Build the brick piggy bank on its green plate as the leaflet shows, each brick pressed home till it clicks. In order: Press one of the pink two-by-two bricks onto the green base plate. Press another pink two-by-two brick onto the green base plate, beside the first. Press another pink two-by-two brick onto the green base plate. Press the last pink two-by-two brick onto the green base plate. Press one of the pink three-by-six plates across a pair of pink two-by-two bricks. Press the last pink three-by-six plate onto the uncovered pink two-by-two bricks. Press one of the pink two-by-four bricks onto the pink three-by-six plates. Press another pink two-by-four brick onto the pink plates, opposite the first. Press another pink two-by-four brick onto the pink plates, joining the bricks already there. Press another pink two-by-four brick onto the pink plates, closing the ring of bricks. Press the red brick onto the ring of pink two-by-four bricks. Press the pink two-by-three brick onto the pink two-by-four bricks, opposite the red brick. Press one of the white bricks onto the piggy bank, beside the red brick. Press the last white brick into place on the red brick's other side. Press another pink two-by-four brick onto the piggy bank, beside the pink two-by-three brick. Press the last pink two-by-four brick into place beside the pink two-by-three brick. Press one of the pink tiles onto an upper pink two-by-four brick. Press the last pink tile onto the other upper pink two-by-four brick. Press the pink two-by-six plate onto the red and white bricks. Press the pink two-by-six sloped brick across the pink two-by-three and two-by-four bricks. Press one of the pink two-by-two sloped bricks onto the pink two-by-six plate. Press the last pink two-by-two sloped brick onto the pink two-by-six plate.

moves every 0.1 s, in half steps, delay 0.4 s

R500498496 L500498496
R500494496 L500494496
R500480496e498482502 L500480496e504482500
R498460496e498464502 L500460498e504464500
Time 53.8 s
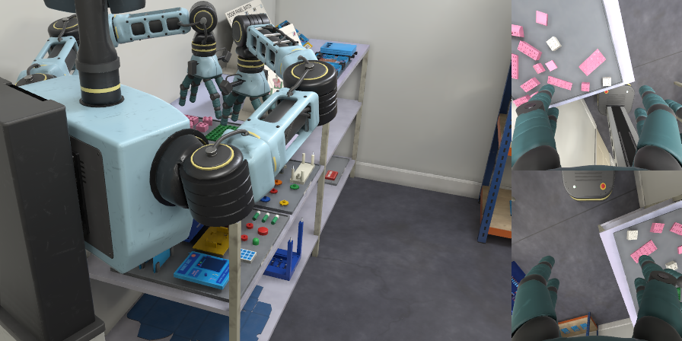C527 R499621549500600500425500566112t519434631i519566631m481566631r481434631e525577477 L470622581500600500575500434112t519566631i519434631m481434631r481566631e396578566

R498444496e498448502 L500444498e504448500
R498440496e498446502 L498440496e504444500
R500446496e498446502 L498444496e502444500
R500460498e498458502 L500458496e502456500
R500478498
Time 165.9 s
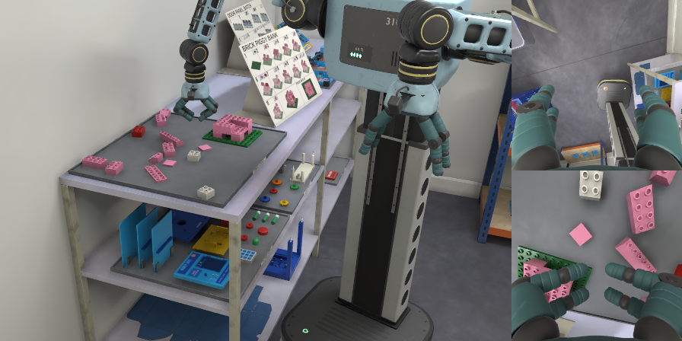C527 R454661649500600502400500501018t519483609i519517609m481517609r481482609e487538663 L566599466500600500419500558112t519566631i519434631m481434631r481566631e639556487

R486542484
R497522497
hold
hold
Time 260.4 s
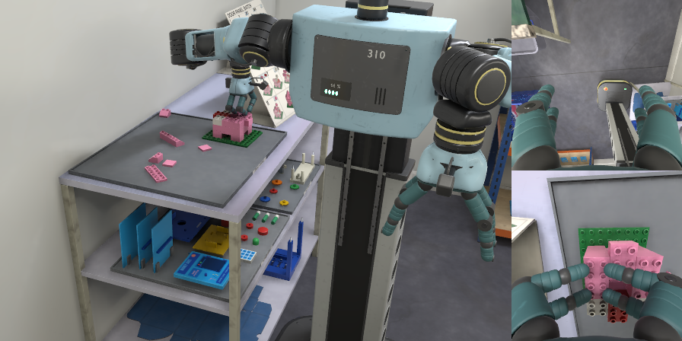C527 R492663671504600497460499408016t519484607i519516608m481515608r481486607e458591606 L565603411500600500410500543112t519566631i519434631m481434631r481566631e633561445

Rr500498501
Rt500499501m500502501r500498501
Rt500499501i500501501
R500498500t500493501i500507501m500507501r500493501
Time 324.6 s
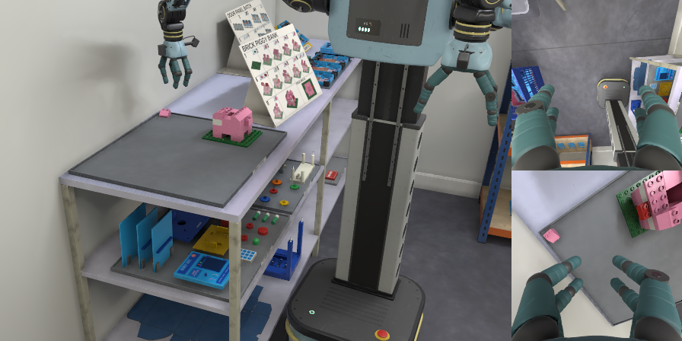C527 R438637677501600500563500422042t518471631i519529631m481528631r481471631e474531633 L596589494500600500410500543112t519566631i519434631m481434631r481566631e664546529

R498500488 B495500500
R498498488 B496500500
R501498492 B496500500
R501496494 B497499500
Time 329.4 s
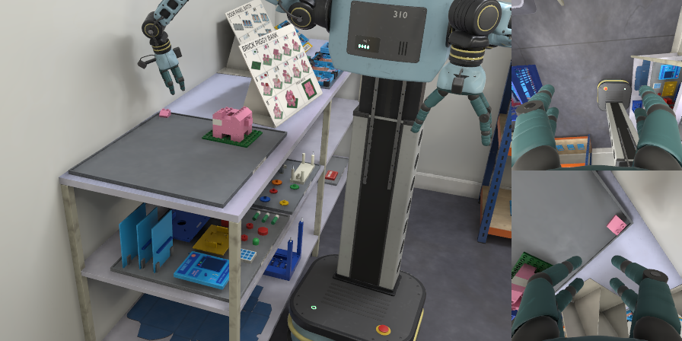C527 R434647697520595525454487588039t518472631i519528631m481527631r481472631e477544663 L598601500500600500410500543112t519566631i519434631m481434631r481566631e666558534

R490550528506456501500
R496546515502476502500
R501538506
R502526502
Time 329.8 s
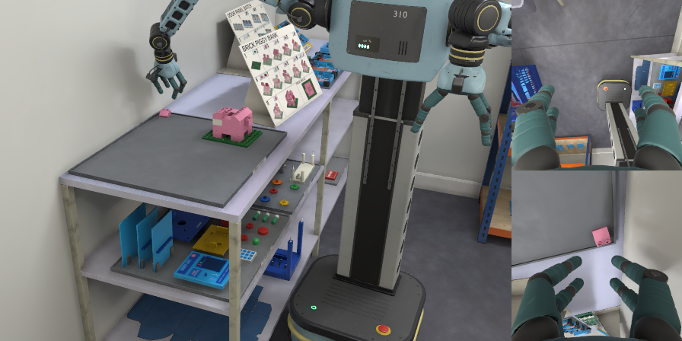C527 R429656708503592538412484544039t518472631i519528631m481527631r481472631e475549665 L598602500500600500410500543112t519566631i519434631m481434631r481566631e666558534

R502514502500500502500
hold
hold
hold
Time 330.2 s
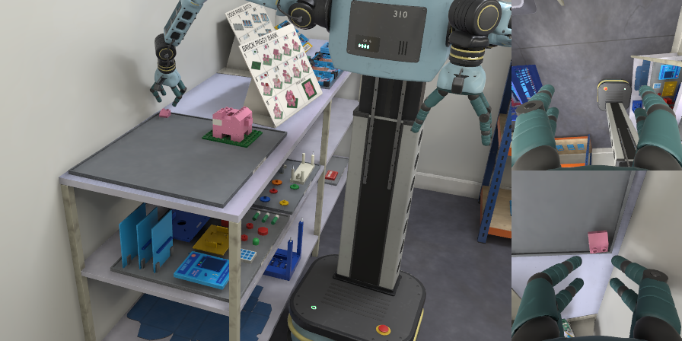C527 R427664711495591540405484525039t518472631i519528631m481527631r481472631e474555668 L598601500500600500410500543112t519566631i519434631m481434631r481566631e666558534

hold
hold
hold
R494500503
R488506504500500502500
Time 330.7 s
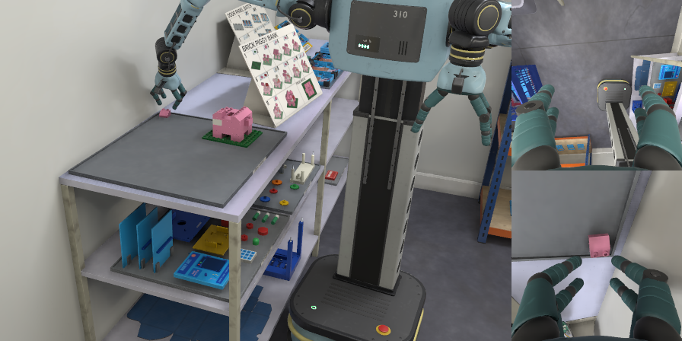C527 R427666711494591540405483525039t518472631i519528631m481527631r481472631e474556668 L598602500500600500410500543112t519566631i519434631m481434631r481566631e666558534

R488516504
R492524503
R498528502
R502526502500500500500
R506518501499500496500
R508508501496500490500
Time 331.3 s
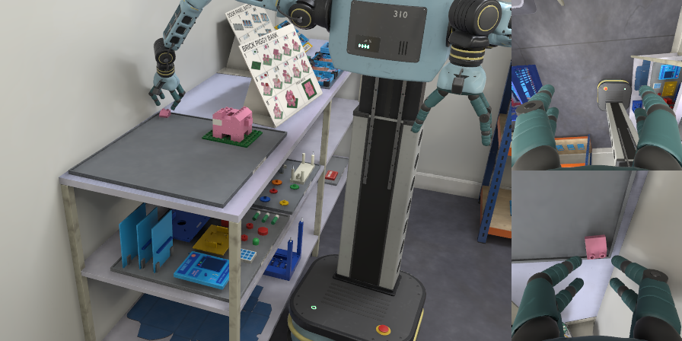C527 R425667712494591541405483525039t518472631i519528631m481527631r481472631e474558669 L598601500500600500410500543112t519566631i519434631m481434631r481566631e666558534

R512500498495500485500
R516498497495500481500
R518500497495500479500
R516498497495500483500
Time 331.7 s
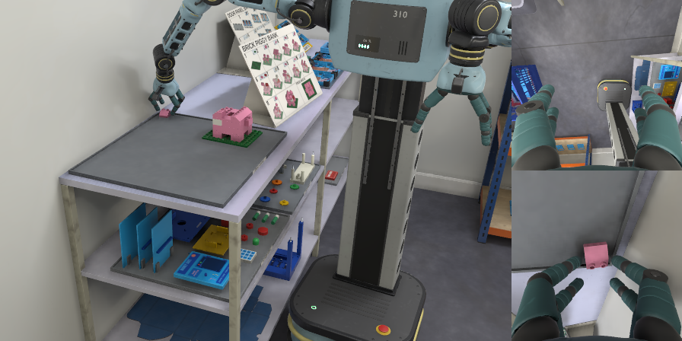C527 R425672712495591541405483525039t518472631i519528631m481527631r481472631e473563670 L598601500500600500410500543112t519566631i519434631m481434631r481566631e666558534

R514498498496500488500
R512498498
R508498499
hold
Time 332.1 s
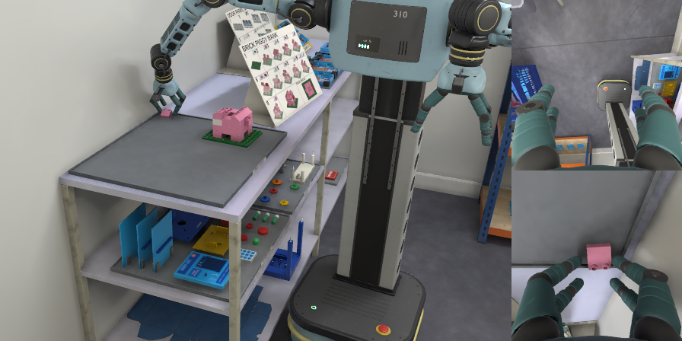C527 R427672711504592538404494526039t518472631i519528631m481527631r481472631e474565672 L598601500500600500410500543112t519566631i519434631m481434631r481566631e666558534

hold
hold
R500498502500496498500t500512500i500488500m500489500r500512500
R500498502498494498500t500506499i500492499m500492499r500508499
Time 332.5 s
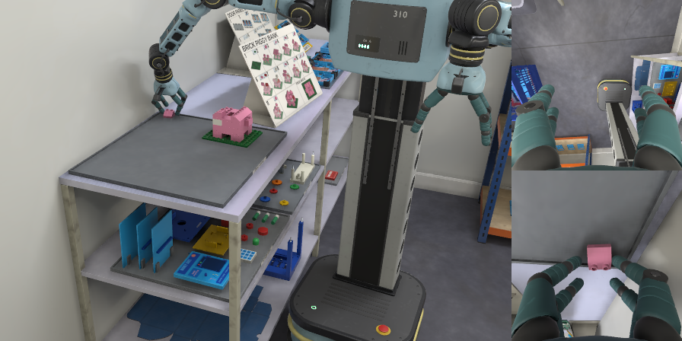C527 R429672711509593536403499526039t518472631i519528631m481527631r481472631e474566673 L598602500500600500410500543112t519566631i519434631m481434631r481566631e666558534

R500498502t500503500i500496500m500497500r500503500
R500498502m500495500r500505500
R500498502500498500500
R504494501500500500500
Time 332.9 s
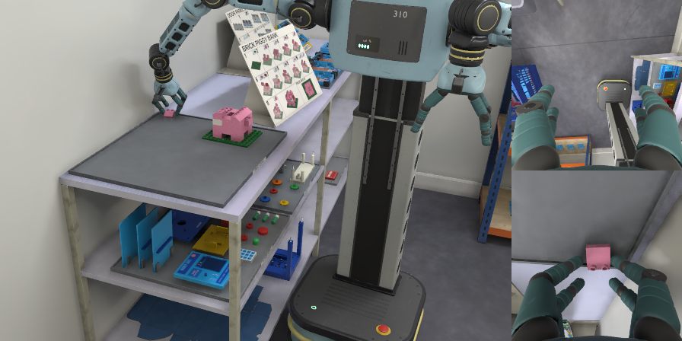C527 R429672711509593537403500525030t518477631i519524631m481523631r481476631e474566673 L598602500500600500410500543112t519566631i519434631m481434631r481566631e666558534

R514476496500510500500t500506499i500491498m500494498r500506498
R530454485500524500500t500515495i500478492m500482492r500518492
R558426468500548500500t500522490i500467484m500472484r500528484
R585408452500572500500t500523490i500466483m500474485r500526485
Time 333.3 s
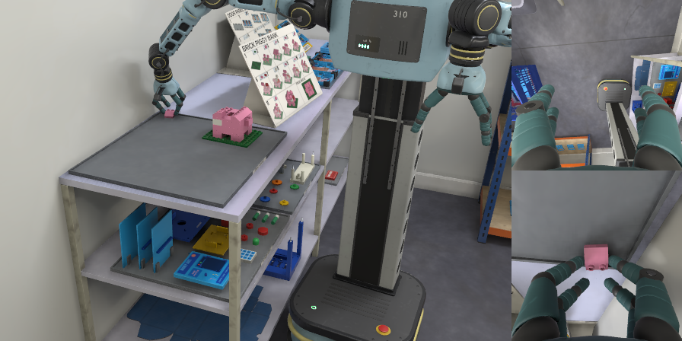C527 R429672711509593536403500523030t518477631i519523631m481518631r481482631e474566673 L598601500500600500410500543112t519566631i519434631m481434631r481566631e666558534

R613396437500596498500t500523490i500464481e522386446
R630398426500614498500m500481489r500519489
R639422417499622496500
R638452413499626496500
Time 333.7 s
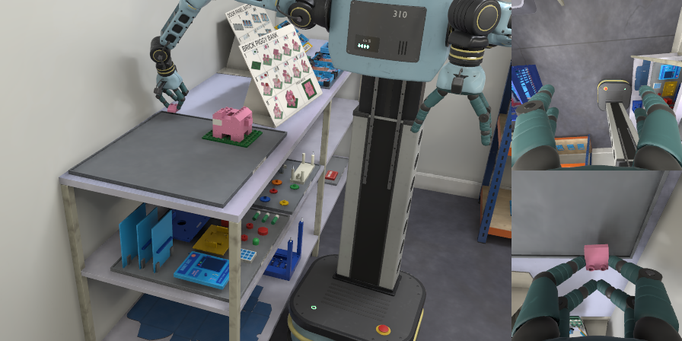C527 R434664708514593534408500539025t518480630i519521631m481505626r481495626e474558670 L598601500500600500410500543112t519566631i519434631m481434631r481566631e666558534

R638478413497626496500e531444479
R632490416497624496500
R617496422497610496500
R597498434499592496500
